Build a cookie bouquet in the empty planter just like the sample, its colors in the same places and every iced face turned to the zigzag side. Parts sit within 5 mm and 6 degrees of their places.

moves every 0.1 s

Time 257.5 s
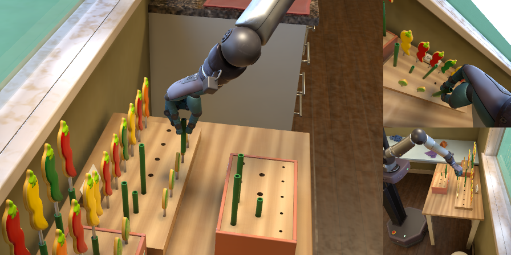C534 R500669493500600500406500533004t513534625i524551626m506554625r490541562l479539556e576558531

R566504464500492500500
R567504465500492500500
R568504467500491499500
R564505473500492499500e505491491
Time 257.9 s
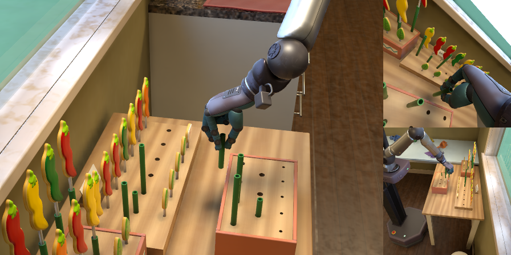C534 R521671481500600500403500525004t513534625i524551626m506554625r490541562l479539556e579552527

R557508482500493499500
R543511490499495500500
R528514495499496500500
R515513498
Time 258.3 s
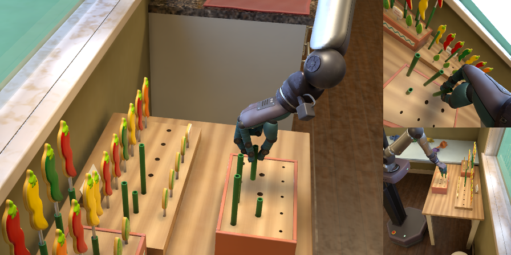C534 R536674476500600500402500518004t513534625i524551626m506554625r490541562l479539556e579552525

hold
R503504500
hold
hold
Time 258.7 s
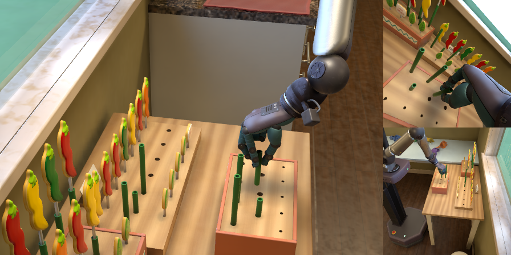C534 R538676475500600500402500517004t513534625i524551626m506554625r490541562l479539556e578554525

hold
R505504500
R508508500
R509512500
R507513500
